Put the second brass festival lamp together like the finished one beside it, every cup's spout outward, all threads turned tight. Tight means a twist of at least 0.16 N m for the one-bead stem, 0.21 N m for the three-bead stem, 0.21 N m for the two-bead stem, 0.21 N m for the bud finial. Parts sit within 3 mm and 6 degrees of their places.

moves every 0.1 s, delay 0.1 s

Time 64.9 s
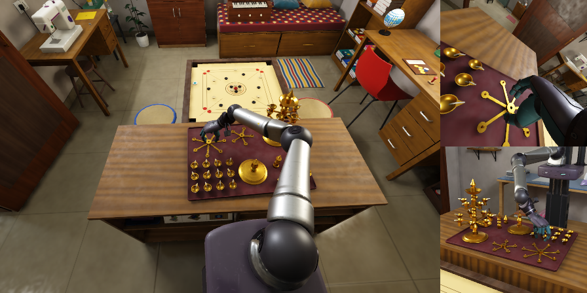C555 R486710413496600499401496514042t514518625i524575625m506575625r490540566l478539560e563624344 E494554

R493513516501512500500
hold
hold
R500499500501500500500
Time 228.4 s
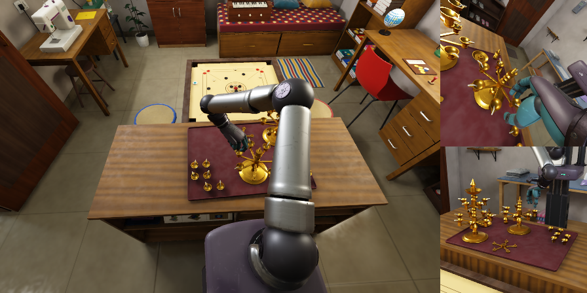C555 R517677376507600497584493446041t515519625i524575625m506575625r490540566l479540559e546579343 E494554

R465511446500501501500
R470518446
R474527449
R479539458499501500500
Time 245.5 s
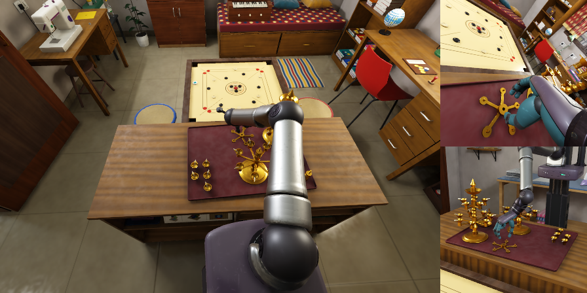C555 R532709432504600504557494582041t515519624i524575625m506575625r490540566l479539559e550600348 E494554

R504514497500479501500
R502511497500488501500
hold
hold
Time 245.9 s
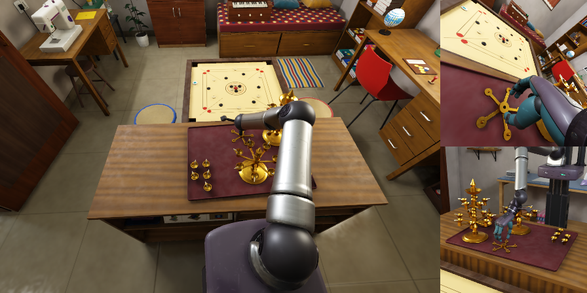C555 R533713431502600504530495595041t515519624i524575625m506575625r490540566l479539559e556600347 E494554

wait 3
R501498500
hold
R501498500
hold
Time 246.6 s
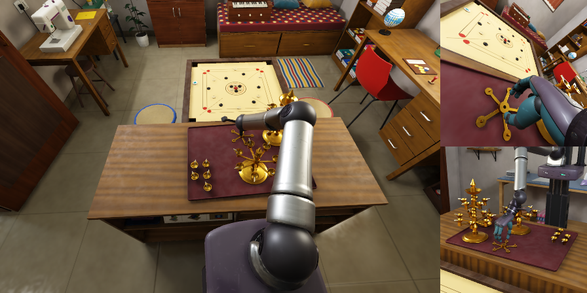C555 R533713431502600505529495595041t515519624i524575625m506575625r490540566l479539559e557600347 E494554

hold
R500505499
R500511499500501500500
R500516499
R501517499t500503500i500497500m500497500
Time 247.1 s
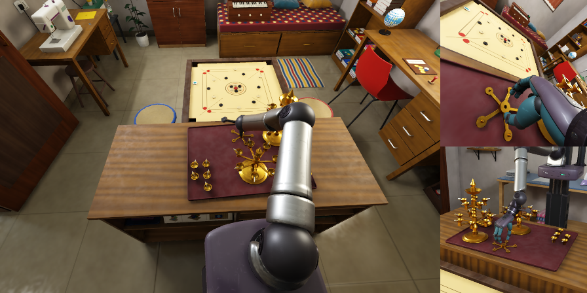C555 R533715431502600505530495595041t515519624i524575625m506575625r490540566l479539559e556601347 E494554

R501517499t500504500m500498500
R501515499t500502500i500497500m500497500
R500511499t500506500i500497500m500497500r500500499
Rt500498500i500499500m500501500r501500500
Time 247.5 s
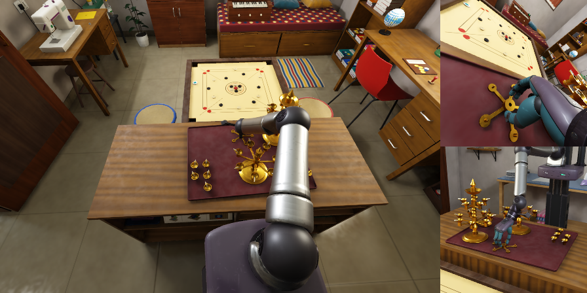C555 R533721431502600504530495595035t515522624i524572625m506572625r490540566l479539559e555606348 E494554

Rt500506499i500497499m500497499r500500499l500500499
Rt500498500i500495500m500496500r500500501l500499500
Rm500496501
R501500499t500497501m500497501l500500501
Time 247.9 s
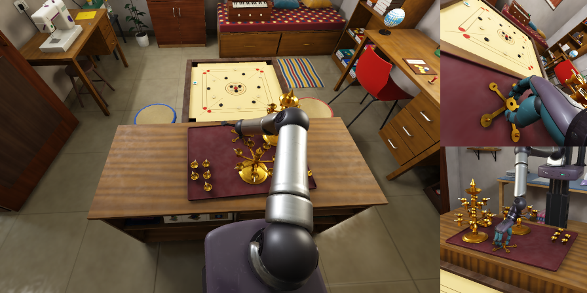C555 R533722431502600505530495595030t515523624i524568625m506569625r490540566l479539559e555607348 E494554

Ri500495500m500496500
Ri500495500m500495500
Ri500495500m500495500
Ri500499500m500495500
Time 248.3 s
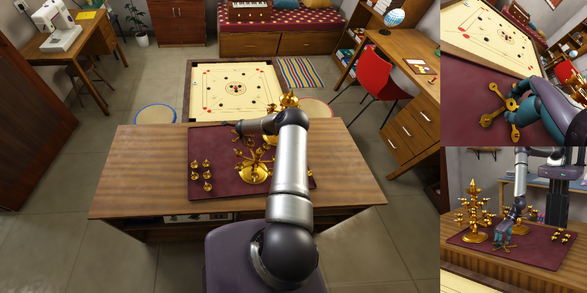C555 R533722432502600505530495595028t515521625i524564626m506564625r490540567l478539560e555607348 E494554

Ri500501500m500495500
Rt500503500i500498500m500499500r500500499
Rt501509499i499495499m500498499l501500499
Rt501516496i499492497m500494496r500500497l501500497
Rt502523494i498489496m499490495r500500497
Rt501515497i499492498m499493497r500500497l501500497
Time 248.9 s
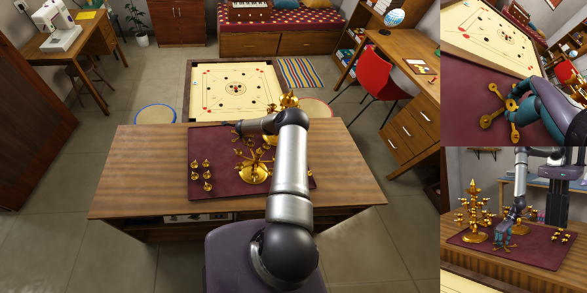C555 R533722431502600505530495595023t515524624i524561625m506561625r490540565l479539559e555607348 E494554

Rt501514497r500500497l501500497
Rr500500497
Rr500500497l500500498
hold
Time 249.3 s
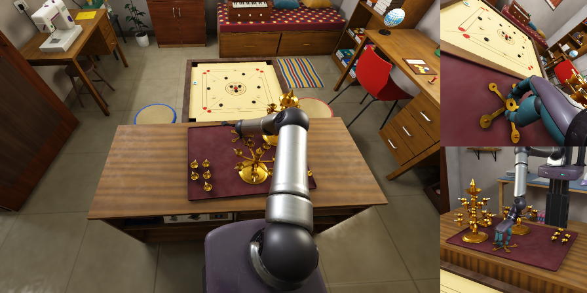C555 R533722431502600505530495595022t515524624i524561626m506561625r490540561l479539555e555607348 E494554

Ri498492497r500501497l500500498
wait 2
Rr499501499l500501499
hold
R500500498
Rr500501499l500501499
hold
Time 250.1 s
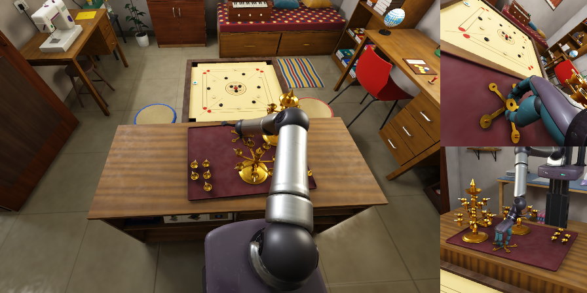C555 R533722431502600505530495595022t514524624i524561625m505561625r490541557l479540552e555607348 E494554

hold
hold
R501487499
R501473499
R501453499500499500500t502517496i499491497r500501499l500501500
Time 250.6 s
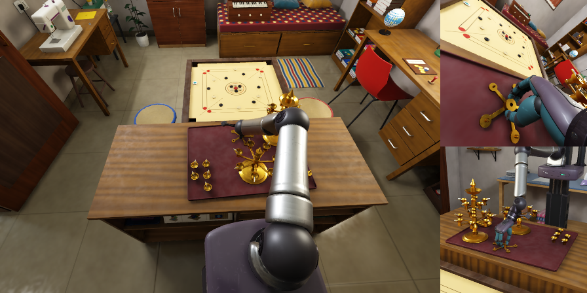C555 R533722431502600504530495595022t515524624i524561625m505561625r490542556l478541551e555607348 E494554

R500439498t502519495i499490497m500492497
R497432494500498500500t502521494i498489496m500491496
R491431489500498500500
R483436479500497500500
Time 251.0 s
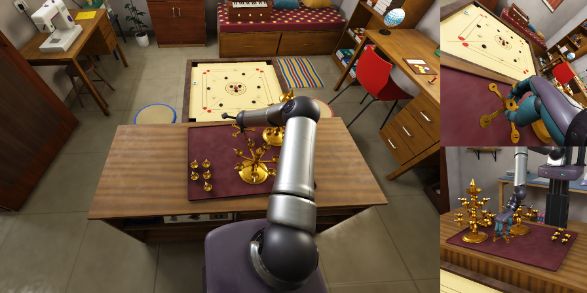C555 R533705431502600505529495596021t515524624i524561625m506561625r490543556l478542551e557592345 E494554

R477444469e502448483
R469455459500498500500
R464465453500498500500
R463473447500498500500
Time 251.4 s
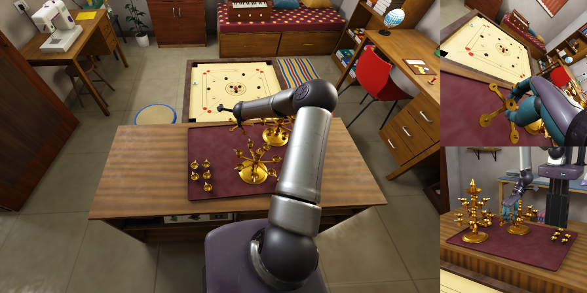C555 R526687422502600505527495596021t515525624i524561625m506561625r490543556l478542551e558576339 E494554

R466475444500497500500
R477475440
R491474439499497500500e505464473
R512474441499497500500
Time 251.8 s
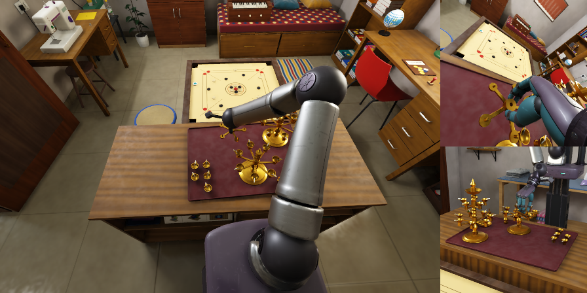C555 R514678404501600506524494597021t515525624i524561625m506561625r490543556l478542551e555563333 E494554

R530474446
R545476452500498500500
R553478458500498500500
R557481462e526472451
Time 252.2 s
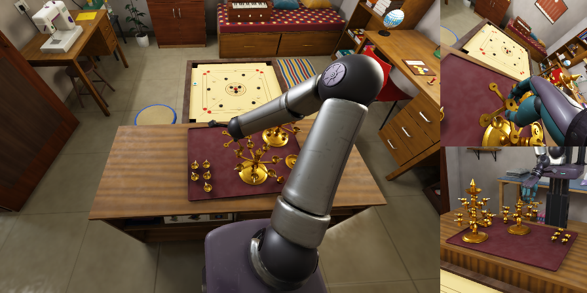C555 R521670386501600506521494598021t515525624i524561625m506560625r490543556l478542551e560551321 E494554

R556485466499498500500e525477453
R547493471e523487464
R535500478i498488496m500492497e519495477
R520503487e512500489
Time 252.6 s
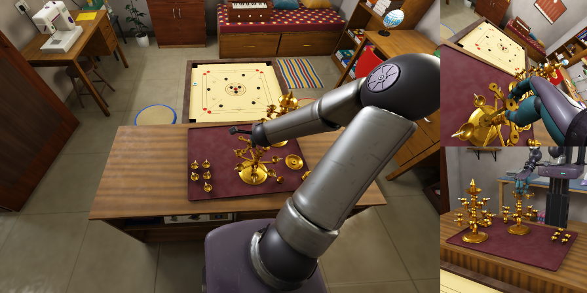C555 R539665375501600505519494598021t515525624i523561625m506561625r490543556l478542551e569543306 E494554

Re506501495
hold
hold
hold
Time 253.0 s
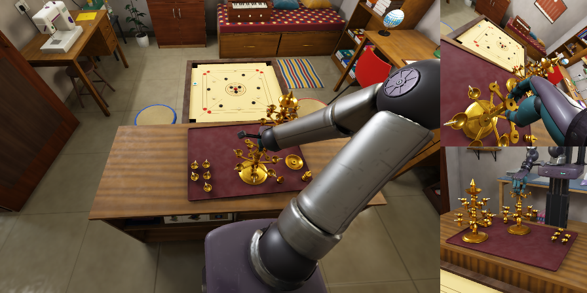C555 R544666371501600505518495598021t515525624i523561625m506561625r490543556l478542551e572543303 E494554

R500499499500499500500
R500500499500498500500
R501502500500497500500
R500503500500497501500
R500504500
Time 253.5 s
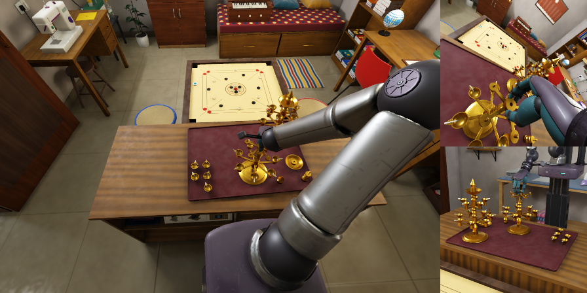C555 R544666372501600505517495598021t515525624i523561625m506561625r490543556l478542551e573543303 E494554

R500505499
R500505499
R500505499
R500505499
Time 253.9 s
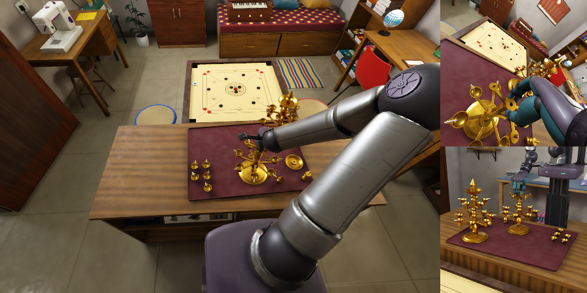C555 R544668372500600505515495599021t515525624i523561625m506561625r490543556l478542551e575545304 E494554

R500505499
R500505499
R500505499
R500505499
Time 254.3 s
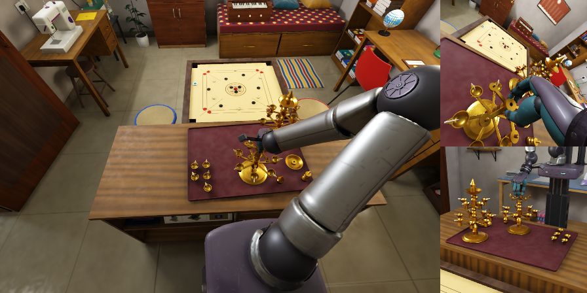C555 R544671372500600505515495599021t515525624i523561625m506561625r490543556l478542551e576547305 E494554

R500505499
R500505499
R500505499
R500505499
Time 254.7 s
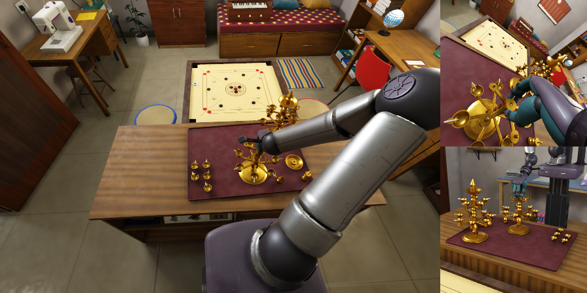C555 R544673372500600505515495599021t515525624i523561625m506561625r490543556l478542551e578549307 E494554

R500505498
R500505498
hold
hold
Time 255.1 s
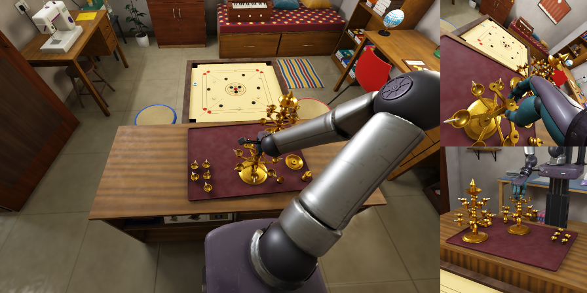C555 R544675372500600505515495599021t515525624i523561625m506561625r490543556l478542551e579551309 E494554

R500499499
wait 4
Rt501520494
Rt500516496i499490497m500494498
Rt500506499i500496499m500498499
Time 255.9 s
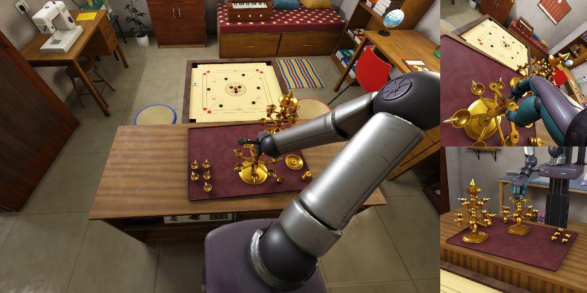C555 R544675372500600505515495599021t515525624i523561625m506561625r490543556l478542551e579551309 E494554

Rt500499500i500501500m500501500
Rt501497500i499503500m500503500
Rt501496500i499505500m500505500
Rt501490500i500514500m500514500r500499502l500500502
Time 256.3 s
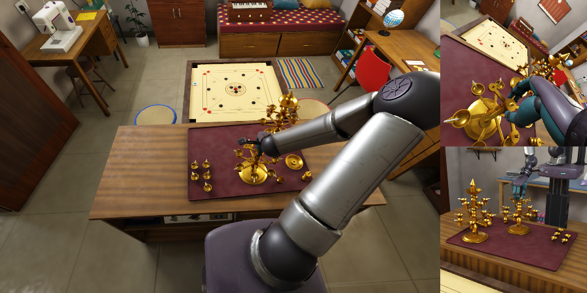C555 R544675372500600505515495599027t515522624i524564626m506563626r490543556l478542551e579551309 E494554

Rt500494500i500512500m500512500r500498506l501498505
Rt500499500i500507500m500507500r500499505l501497505
Rt500503500r500499503l501498505
Rr500498503l500500503
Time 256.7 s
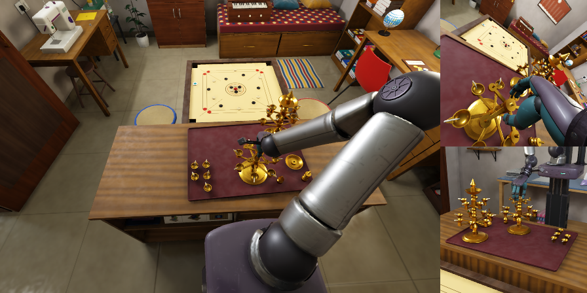C555 R544675372500600505515495599044t515516624i523576626m506575626r490541561l479540556e579551309 E494554

Rr500498503l500500502
Rr500500502l500500502
Rr500500502
hold
Rr500501502
hold
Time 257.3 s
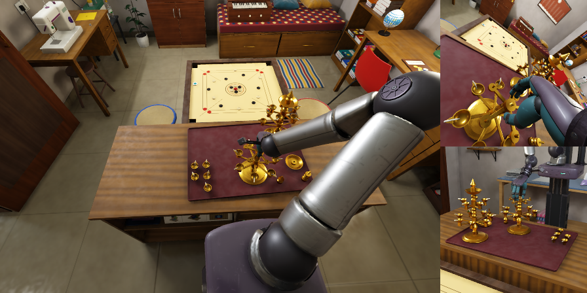C555 R544675372500600505515495599042t515518624i523576626m506575626r490540565l478539560e579551309 E494554

hold
R501488499i500499500
R505477498500503500500
R518470496500512500500
R534473493500522500500
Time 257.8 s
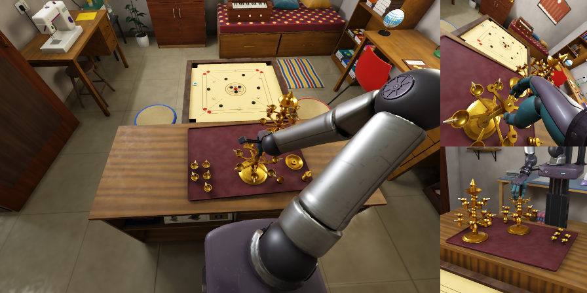C555 R544672372500600505516495599042t515518624i523575626m506575626r490540566l478539560e577548306 E494554

R548488492499531500500e488485486
R557504490499536500500e500499499
R561517490498539500500e511512510
R562524489498539500500
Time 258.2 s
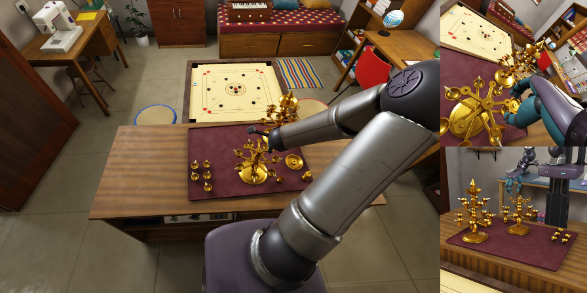C555 R558667370501600504545496589042t515518624i523575626m506575626r490540566l478539560e572542301 E494554

R562526489499539500500
R562527489499539500500
R561527489499539500500
R561527489499539501500e522528515
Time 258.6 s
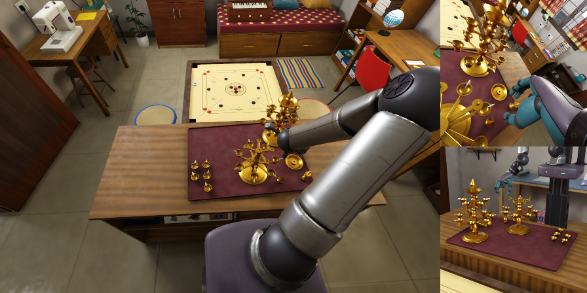C555 R579675366502600502580498560042t515518624i523575626m506575626r490540566l478539560e577548306 E494554

R559529489499538501500e524531514
R556533489500536501500e525536514
R549540490500531500500e524540517
R539545492500526500500
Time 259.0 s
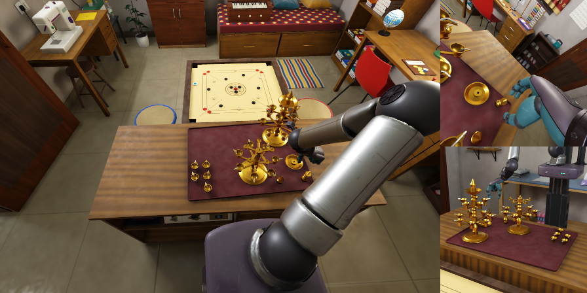C555 R599685363500600500598500520042t515518624i523575626m506575626r490540566l478539560e585558311 E494554

R526543495500517500500
R513537497500509500500
R505523498
R500511498
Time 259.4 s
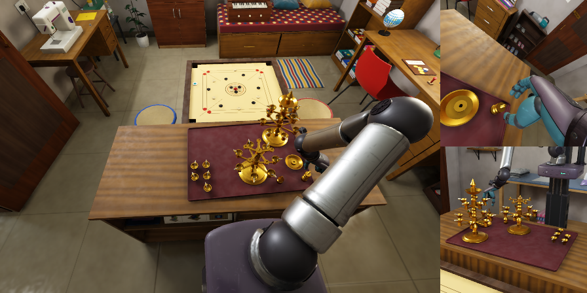C555 R610700361500600500600500496042t515518624i523575626m506575626r490540566l478539560e591571316 E494554

hold
hold
hold
hold
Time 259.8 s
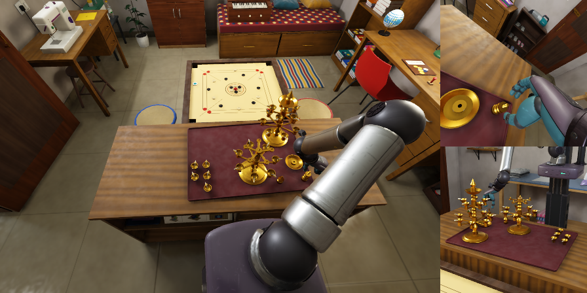C555 R610703361500600500600500496042t515518624i523575626m506575626r490540566l478539560e592574318 E494554

hold
R499499500
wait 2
R499504499
R499510499
R499514499
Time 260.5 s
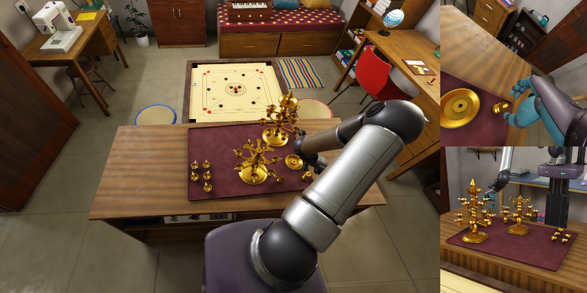C555 R610703361500600500600500496042t515518624i523575626m506575626r490540566l478539560e592574318 E494554

R499515499
R499515499
R499514499t500501500i500499500m500499500
R499514499t500506499i500496499m500497499r500500499
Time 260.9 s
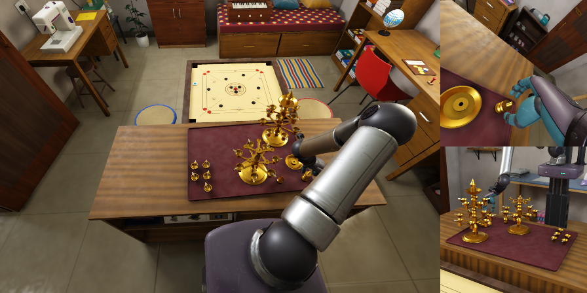C555 R610709361500600500600500496042t515518624i523575626m506575626r490540566l478539560e592578320 E494554

R499513499t500503500i500497500m500497500r499500500
R499509499t500507499i500496499m500496499r500500499l501500499
Rt500499500i501500500m501500500r500499500l501500500
Rt500499500i500501500m501500500r500500501
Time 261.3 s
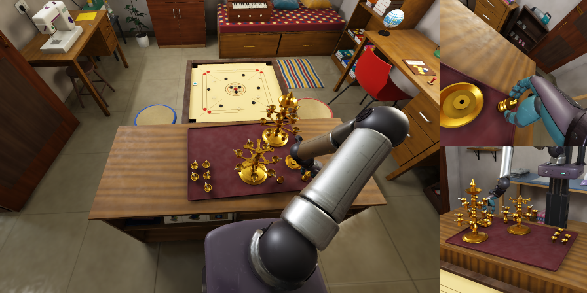C555 R609713361500600500600500496032t515524624i523570625m506571625r490540566l479539559e592582322 E494554

Rt500502500i500497500m500496500r500500501
Ri500496500
R500500499i500496500m500495500
Rt500503500i500496500m500496500
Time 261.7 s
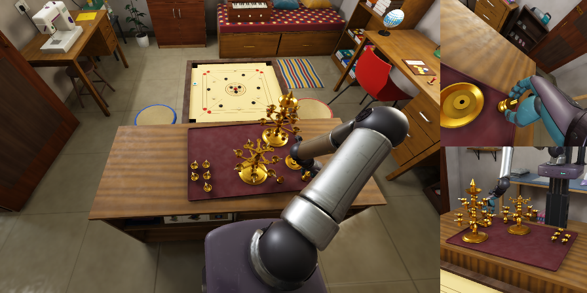C555 R609713361500600500600500496028t515525624i524568625m506568625r490540566l479539560e592582322 E494554

Ri500496500m500496500
Rt499503500i500496500m500495500
Rt500502500i500499500m500499500r500500499
Rt501510497i499496498m500496498r500500497l500500498
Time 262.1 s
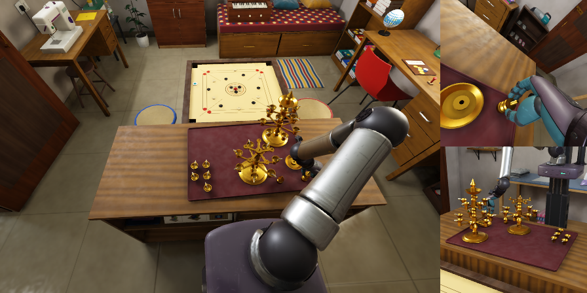C555 R610713361500600500600500496023t515526624i524565625m506564626r490540566l479539560e592582322 E494554

Rt502519494i499492497m499493496
Rt502520494i499491497m499491496r500500497l500500497
Ri499490497r500500497
Rm500491497r500500497l501501498
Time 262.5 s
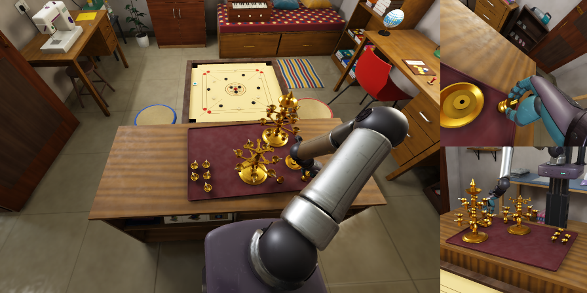C555 R609713361500600500600500496020t516529624i524564625m506564624r490540563l479540557e592582322 E494554

Rr500500497l501501498
Rt501519494r500500497l500501498
hold
Rr500501497l500500498
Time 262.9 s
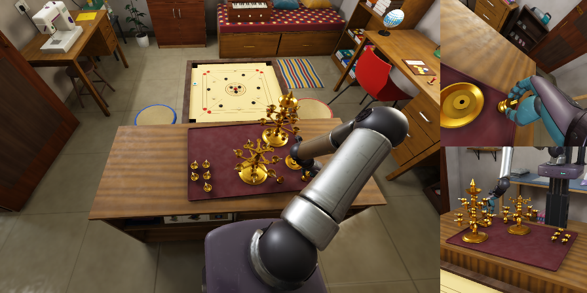C555 R609713361500600500600500496020t516529624i524564625m506564625r490540559l479541554e592582322 E494554

hold
Rl500501498
hold
R498493499r499501499l500501499
R496482498500498500500
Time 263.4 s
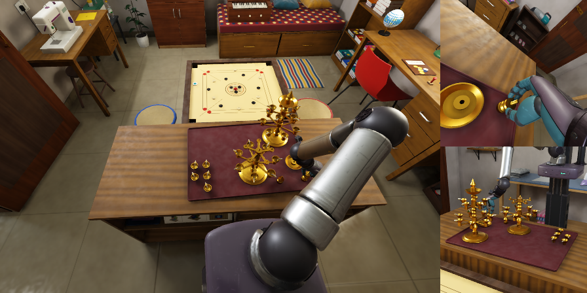C555 R609713361500600500600500496020t515529624i524564625m506564625r490541557l478542552e592582322 E494554

R488467496500494500500e494471489
R477456492500487500500t502519494r500502499e490458483
R466450488500481500500e485451480
R457450485500476500500e481449478
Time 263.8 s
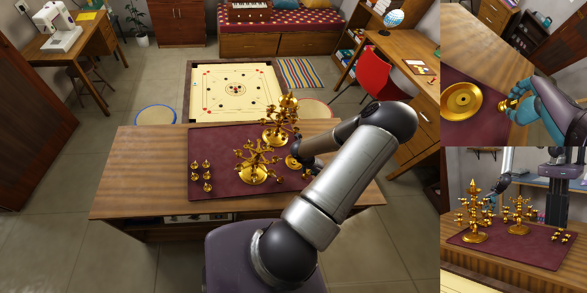C555 R606705360500600500600500502020t515529624i524564625m506564625r490542556l478542551e591574319 E494554

R452451483500474500500e478450476
R449453483500472500500e476453474
R448454486500471500500
R448454491500470500500
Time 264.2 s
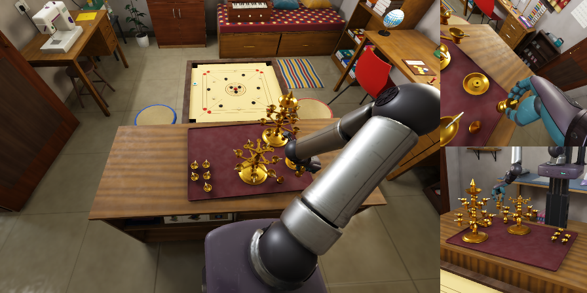C555 R591689355500600500595500530020t515529624i524564625m506564625r490543556l478542551e584557311 E494554

R449453497500469500500
R449453503500469500500
R450453510500469500500
R451454516500470501500
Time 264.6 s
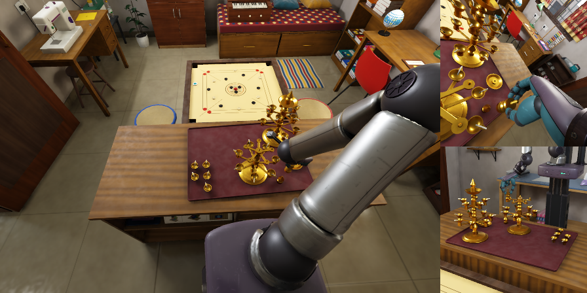C555 R574673354501600500579499562020t515529624i524564625m506564625r490543556l478542551e573542301 E494554

R453454522500470501500e465473467
R454455527500470501500e468478470
R455459530500470500500e475485478
R455467532500470500500e483492489
